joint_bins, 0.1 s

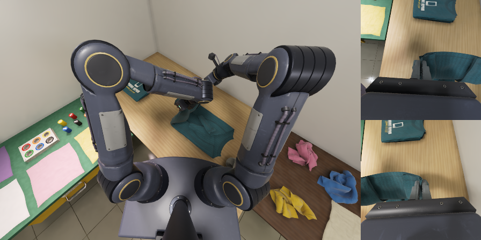R joints -26 39 -32 89 41 40 102, 596 -104 1024, 37 44 -82, 77 -64 0, 6. L joints -33 41 16 102 -61 76 -50, 433 32 1024, 37 44 -82, 77 -64 0, 4. Torso joints 548. Base. Head 3 60. Camera 40 2 1544, 49 3 -87, 5 -100 0

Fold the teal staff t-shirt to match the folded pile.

127 131 128 124 128 128 131 18 131 127 127 128 126 126 125 2 128 124 123 128 128 128
